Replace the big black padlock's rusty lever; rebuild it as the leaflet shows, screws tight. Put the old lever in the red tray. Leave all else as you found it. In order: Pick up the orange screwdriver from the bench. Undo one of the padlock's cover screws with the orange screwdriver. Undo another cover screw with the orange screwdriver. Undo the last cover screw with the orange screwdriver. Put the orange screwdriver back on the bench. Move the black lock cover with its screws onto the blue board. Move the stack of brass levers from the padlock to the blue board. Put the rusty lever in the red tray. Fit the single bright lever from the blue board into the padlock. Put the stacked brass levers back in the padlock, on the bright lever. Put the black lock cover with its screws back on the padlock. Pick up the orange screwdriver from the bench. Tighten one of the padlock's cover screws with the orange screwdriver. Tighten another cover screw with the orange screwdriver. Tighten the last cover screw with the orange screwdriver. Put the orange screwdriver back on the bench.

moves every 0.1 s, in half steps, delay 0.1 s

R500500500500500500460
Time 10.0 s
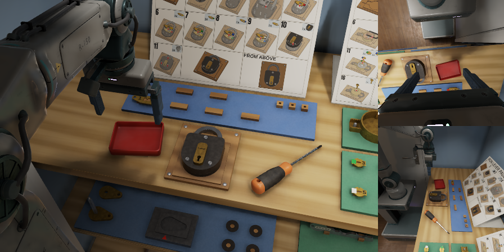C548 R464639383500600500404500526110e447565298

R514506497504504498460
R539518494508512498460
R569530485513520495485
R592540483519528493500
R605544481521532489500
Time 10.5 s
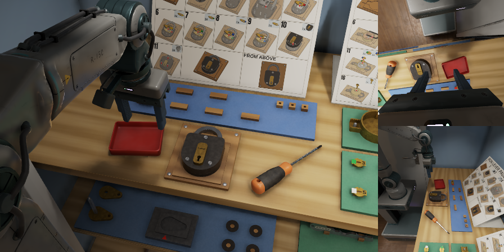C548 R477645381503600509408500538062e446565295

R611548480523534488500
R613548479522534487500
R614548476521534485500
R614548478519532484500
R616548477519534484500
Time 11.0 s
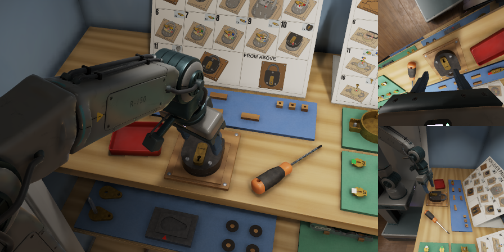C548 R505657375519595524423500564062e447565296

R616546477518534482500
R612544477517532480500
R595538479513528482500
R574530483511522486500
R546518490506514490500
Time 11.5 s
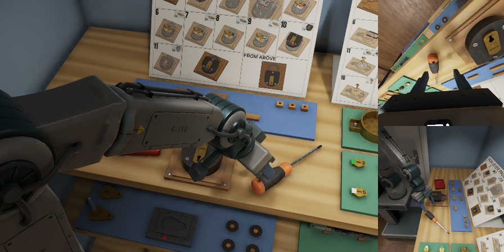C548 R530667370539588528441500581062e453565306

R521508496
R506500499
hold
hold
R502512499
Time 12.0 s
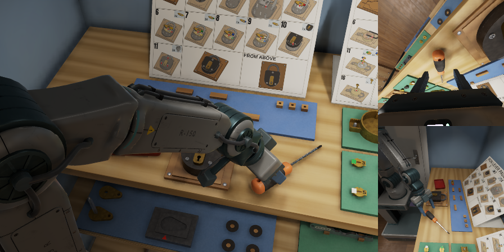C548 R533668369541587528444500583062e454565307

R504528498
R505540497500502500500
R504538500
R500534500
R500532500
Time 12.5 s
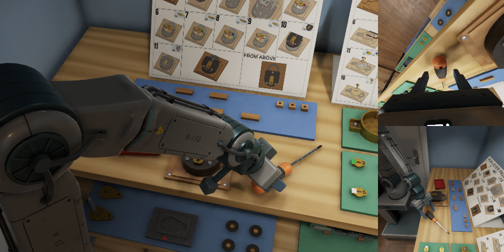C548 R534676369542587528444500583062e457565313

R500524500
hold
R500502500
R500500500501500502460
R500500500501500502460
